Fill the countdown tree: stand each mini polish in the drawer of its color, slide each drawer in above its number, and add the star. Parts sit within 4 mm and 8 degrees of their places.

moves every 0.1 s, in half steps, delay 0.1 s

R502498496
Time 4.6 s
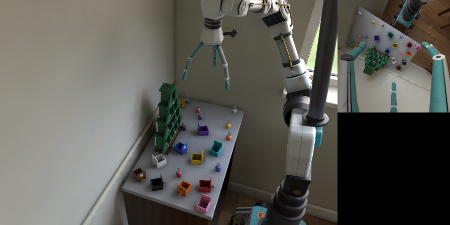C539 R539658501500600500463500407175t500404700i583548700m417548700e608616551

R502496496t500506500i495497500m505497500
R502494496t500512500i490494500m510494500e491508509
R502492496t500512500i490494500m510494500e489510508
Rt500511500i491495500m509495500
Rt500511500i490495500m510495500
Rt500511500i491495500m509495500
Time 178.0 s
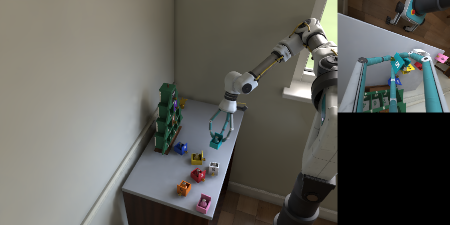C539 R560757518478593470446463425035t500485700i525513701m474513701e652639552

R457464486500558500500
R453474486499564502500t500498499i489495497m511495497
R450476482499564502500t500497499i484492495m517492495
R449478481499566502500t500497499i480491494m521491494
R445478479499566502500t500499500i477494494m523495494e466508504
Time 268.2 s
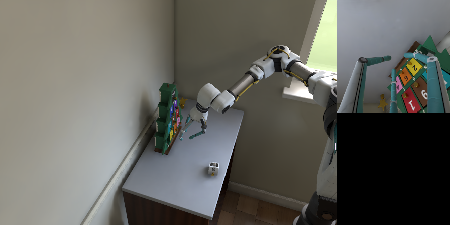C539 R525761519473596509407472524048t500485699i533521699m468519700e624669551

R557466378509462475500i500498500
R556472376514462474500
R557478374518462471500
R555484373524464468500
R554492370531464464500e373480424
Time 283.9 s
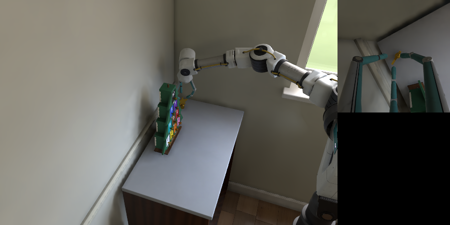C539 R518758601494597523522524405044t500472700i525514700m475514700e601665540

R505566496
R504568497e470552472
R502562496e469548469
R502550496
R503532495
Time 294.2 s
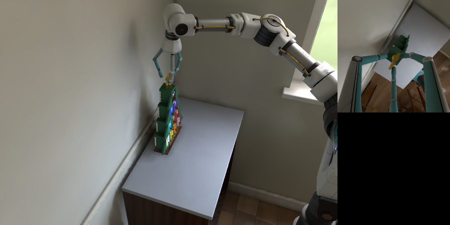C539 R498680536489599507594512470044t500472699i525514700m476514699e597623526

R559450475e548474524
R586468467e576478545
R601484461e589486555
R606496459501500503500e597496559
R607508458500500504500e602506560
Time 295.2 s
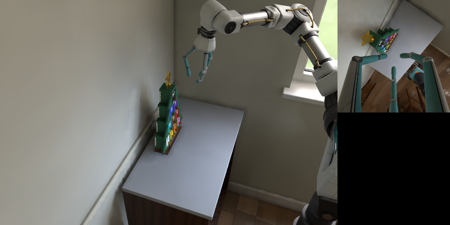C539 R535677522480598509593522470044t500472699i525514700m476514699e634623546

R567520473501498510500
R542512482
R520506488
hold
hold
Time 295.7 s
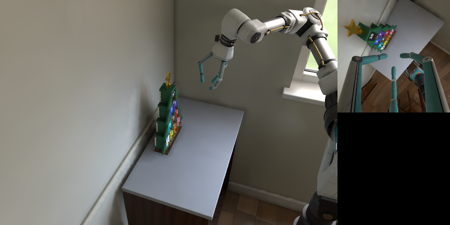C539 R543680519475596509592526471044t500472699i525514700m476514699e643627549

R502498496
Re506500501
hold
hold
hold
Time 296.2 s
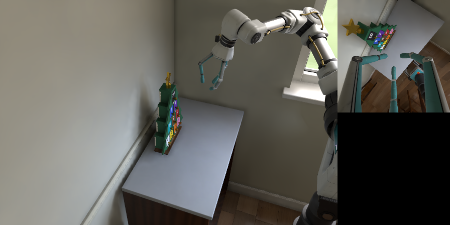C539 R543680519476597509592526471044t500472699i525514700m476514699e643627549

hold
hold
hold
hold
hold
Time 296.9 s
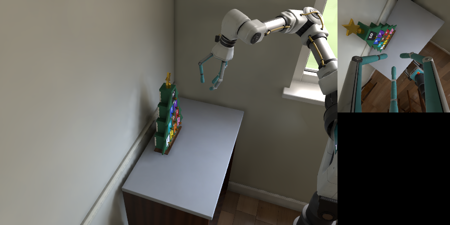C539 R543680519476597509592526471044t500472699i525514700m476514699e643627549

done
